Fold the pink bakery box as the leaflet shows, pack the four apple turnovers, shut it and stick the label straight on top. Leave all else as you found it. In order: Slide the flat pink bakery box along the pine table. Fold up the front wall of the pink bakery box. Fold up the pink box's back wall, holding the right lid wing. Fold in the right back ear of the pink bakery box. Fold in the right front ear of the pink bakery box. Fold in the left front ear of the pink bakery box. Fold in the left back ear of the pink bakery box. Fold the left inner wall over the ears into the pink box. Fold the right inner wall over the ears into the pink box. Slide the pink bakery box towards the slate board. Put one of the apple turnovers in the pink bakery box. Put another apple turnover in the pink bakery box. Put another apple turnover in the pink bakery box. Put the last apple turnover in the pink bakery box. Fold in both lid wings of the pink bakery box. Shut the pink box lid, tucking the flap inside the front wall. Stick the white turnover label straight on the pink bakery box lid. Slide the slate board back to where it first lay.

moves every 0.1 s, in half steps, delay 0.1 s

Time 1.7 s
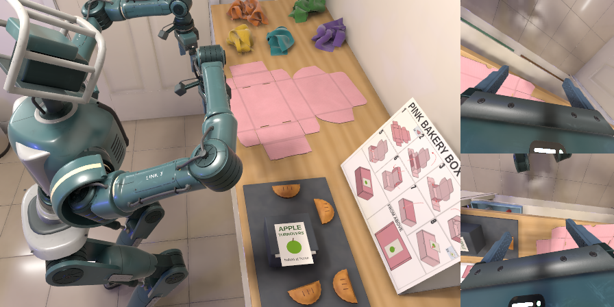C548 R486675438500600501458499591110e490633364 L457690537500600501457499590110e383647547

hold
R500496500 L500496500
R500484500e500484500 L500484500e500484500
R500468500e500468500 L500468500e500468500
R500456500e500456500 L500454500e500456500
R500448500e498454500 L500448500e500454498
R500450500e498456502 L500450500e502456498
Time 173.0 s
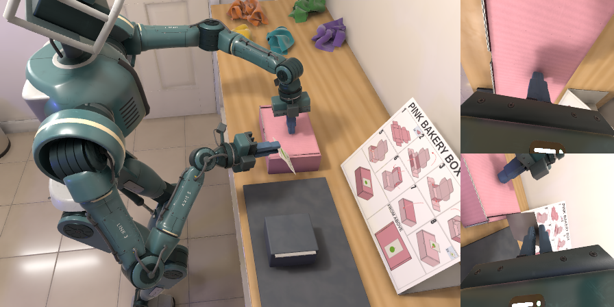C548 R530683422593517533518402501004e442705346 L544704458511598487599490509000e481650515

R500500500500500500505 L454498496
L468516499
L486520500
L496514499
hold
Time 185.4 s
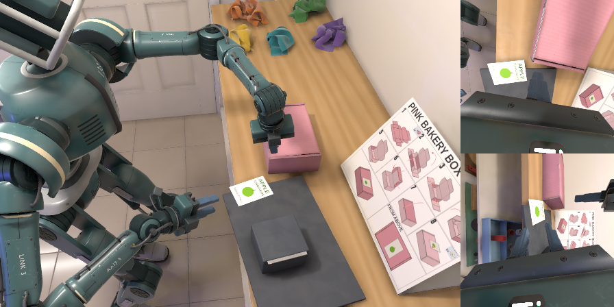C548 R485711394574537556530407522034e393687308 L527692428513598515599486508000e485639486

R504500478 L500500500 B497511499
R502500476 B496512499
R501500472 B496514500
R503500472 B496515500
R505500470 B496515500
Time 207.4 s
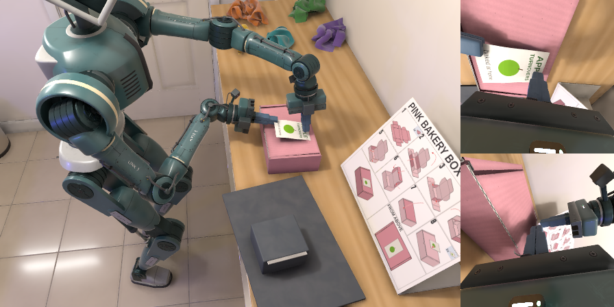C548 R534700465598517493517402501000e442707407 L555702457511598487599490507000e491648512

L500518500
R498498500
hold
hold
R498494500500502500516
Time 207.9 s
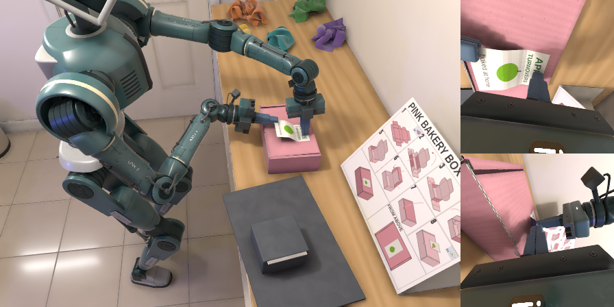C548 R534700465598518494518402501000e442707407 L555705456511598487599490507000e491649512

R498492500
R498490500
R500494500
hold
hold
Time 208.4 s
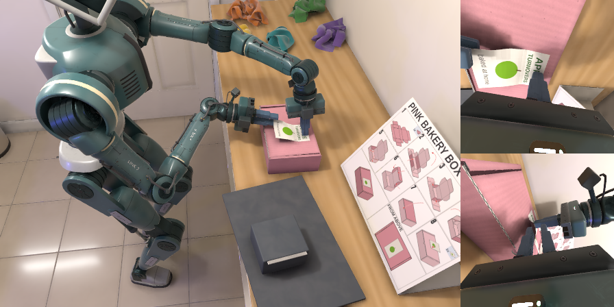C548 R534699465598518493518402501016e442707407 L555705456511598487599489507000e491649512

hold
R477498506
R456494511
R448492505e477510494
R457492489e481508482
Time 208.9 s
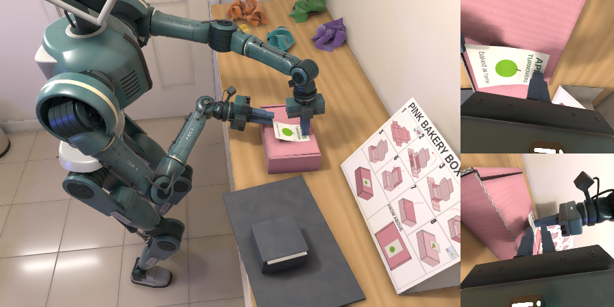C548 R529698467598518493518402501016e440708408 L555705456511598487599489507000e491649512

R467492468e479508466
R477492447e478506452
R487490423e479500432
R496490408e480494417
R502490415e485490424
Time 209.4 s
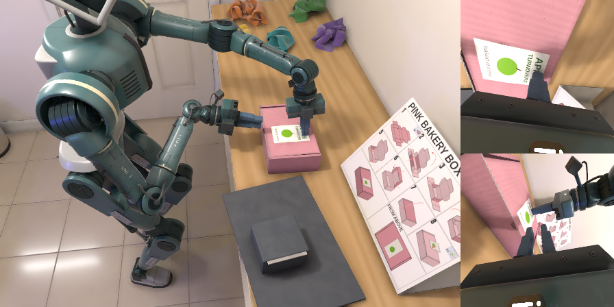C548 R520695456598518493518402501016e434710397 L555705456511598487599489507000e491649512

R505494434e488490441
R504498462
hold
R502500498
hold
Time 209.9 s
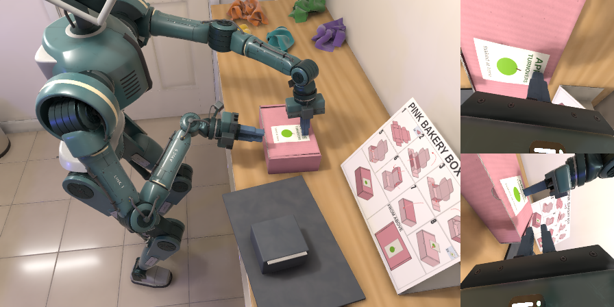C548 R521693442598517493518402501016e431708385 L555705456511598487599489507000e491649512

hold
hold
R504488466500500500540 L494492501
R504476432500500500540 L484480501e505488527
R507468412500500500540 L460478497e506490548
R511470415500500500540 L440492498e504498558
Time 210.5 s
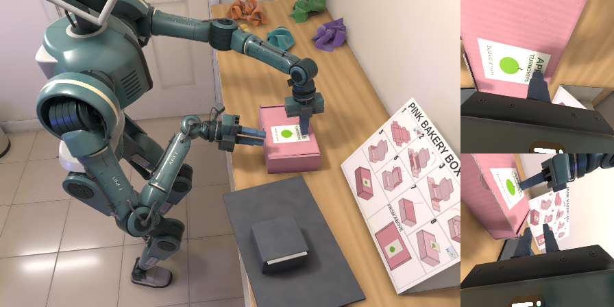C548 R521691436598518493518402501029e430706379 L553703456511598487599489507000e491648514

R518472416500500500533 L452512498e499512540
R526476419 L476524500
R533476416e497454435 L492522499
R537480417e491464448 L498512500
R539480415e485472459 L500506500
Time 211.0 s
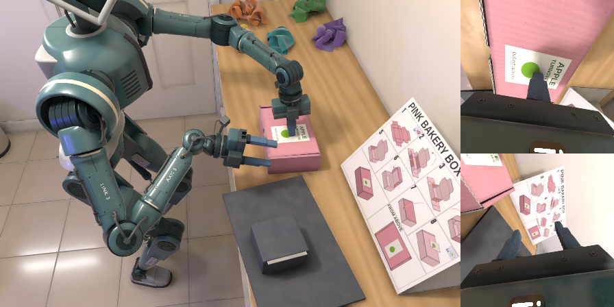C548 R527684414598518493518402501071e428696361 L544705456512598487599489507000e491650523

R541482416e488468461 L500504500
R545482414e495458457 L498492500
R547480413e499454457 L492480501
R549482413e501454462 L470480499
R549484413 L452488498
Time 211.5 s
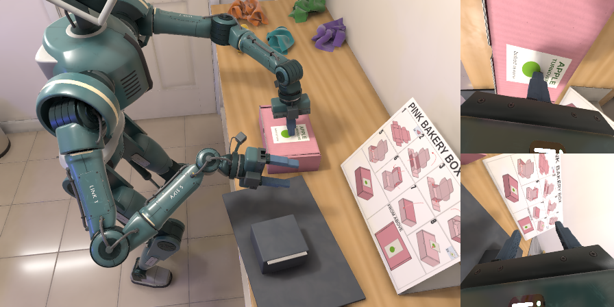C548 R538678391598518493518402501071e426686350 L543704456511598487599489507000e491650523

R553488418 L454504496
R549490427 L470516499
R532494455 L484520499
R511498482 L494518501
L498510500
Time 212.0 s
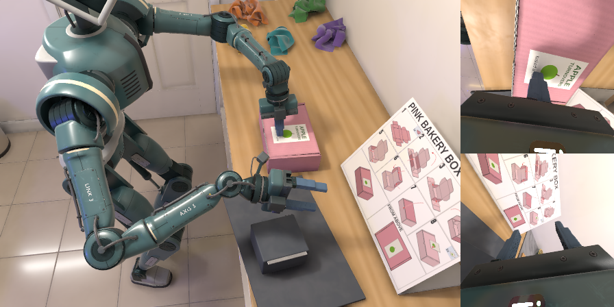C548 R550675372598517493517402500071e429678345 L534705455512598487599489507000e491651529

hold
L500500500
L502492500
L502470500
L502444498
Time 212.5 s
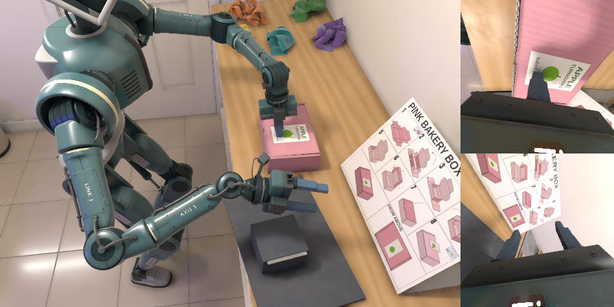C548 R550675372598517493517402500071e429678345 L534705456511598487599489507000e491652529

L498426500e506460501
L492420499e506454501
L490430500
L490446498
L496472499
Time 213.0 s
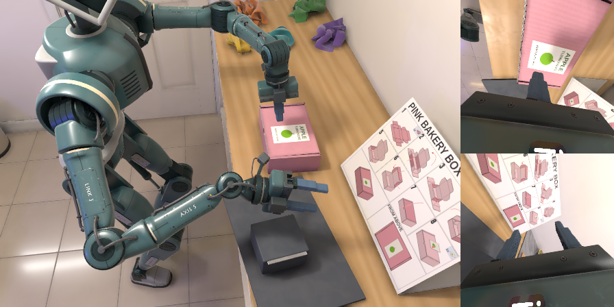C548 R550675372598517493517402500071e429678345 L533687455512598487599489507000e492643529

L498490500
L500500500
L500500500
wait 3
L463504465489508504500
L427508431478516508500
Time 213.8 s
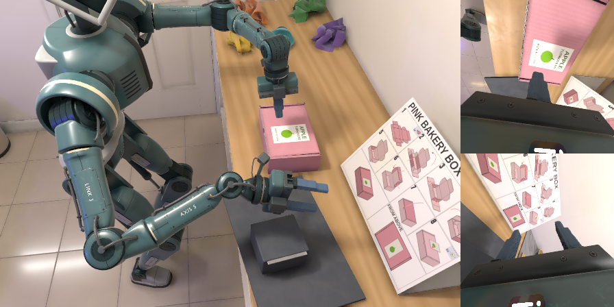C548 R550675372598517493517402500071e429678345 L532684455512598487599489507000e492641529

L410512411474518508500
L413516414479514506500
L417522415483510505500e500524467
L419526415489508504500
L420534413
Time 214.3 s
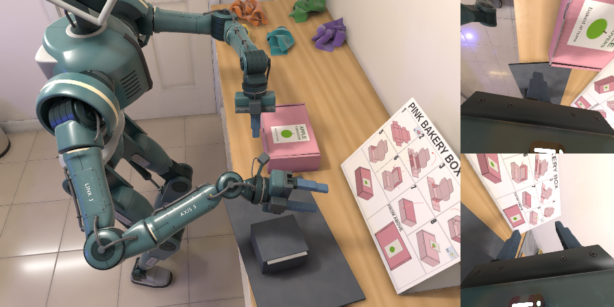C548 R550675372598517493517402500071e429678345 L512688435503595468600495496000e491648525

L418542409498502502500
L421554407
L424564410
L436568422
L453568441
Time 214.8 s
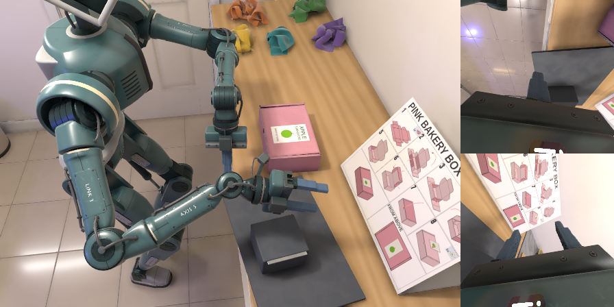C548 R550675372598517493517402501071e429678345 L491700412501594466600497494000e489655506

L472568463
L484566477
L490566486e484526485
L495562491e486524489
L497540495e491514494
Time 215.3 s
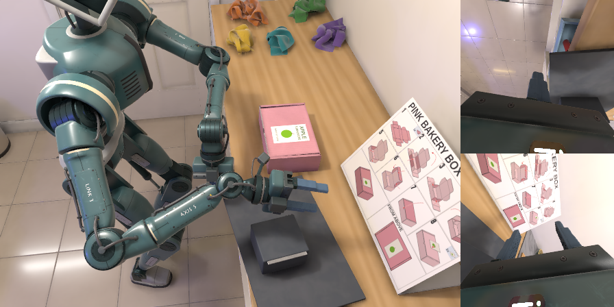C548 R550675372598517493517402501071e429678345 L483718402501594466600497494000e483664496

hold
hold
hold
hold
L516500501
L530500503
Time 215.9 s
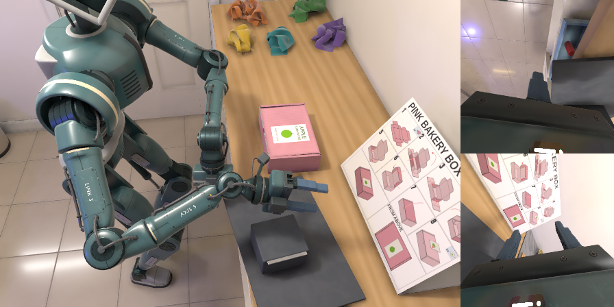C548 R550675372598517493517402500071e429678345 L483723401501594466600497494000e482666495

L537500506
L536500512
L541500519
L554500526
L551500525
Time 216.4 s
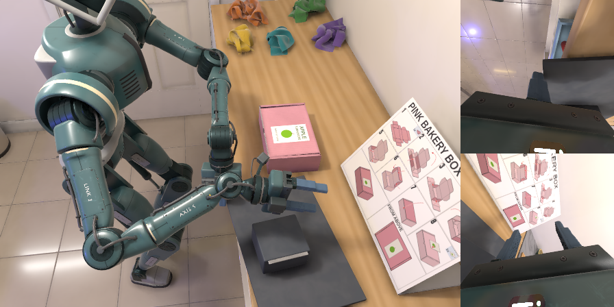C548 R549675372598517493517402500071e428678345 L490723403500594465600498493000e482665497

L550500527
L545500524
L535500518
L526500513
L520500512
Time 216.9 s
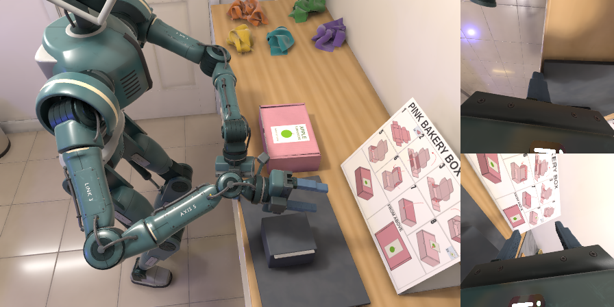C548 R550675372598517493517402501071e429678345 L499723408500594465600498493000e484665501

hold
hold
hold
hold
L501480504
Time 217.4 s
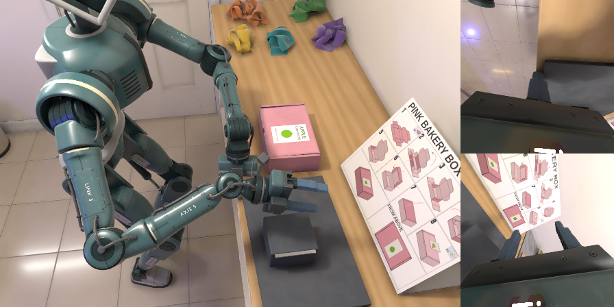C548 R550675372598517493517402500071e429678345 L500723409500594465600498493000e484665502

L493460505
L483448503
L478454500
L486470500
hold
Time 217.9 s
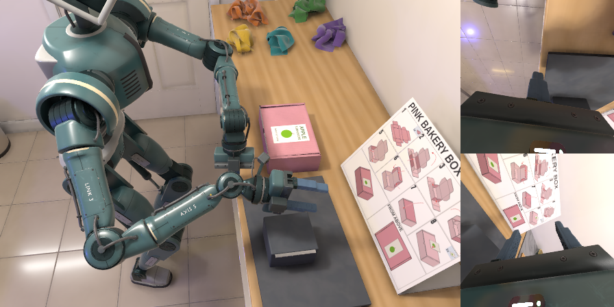C548 R550675372598517493517402501071e429678345 L498714410501594466600496494000e486661503

hold
hold
L498500500
L497494504500500500540e506488503
L496468524504498499540e513474518
L494440546509496497540
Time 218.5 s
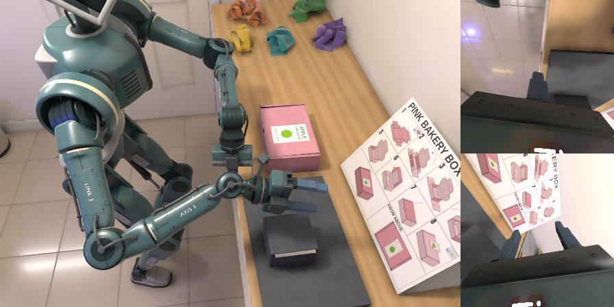C548 R550675372598517493517402500071e429678345 L497712410501594466600497494002e487660504

L490424557511496498540
L490422561513496498540
L490422561512494500540
L490422559512494500532
L490422559511496498500
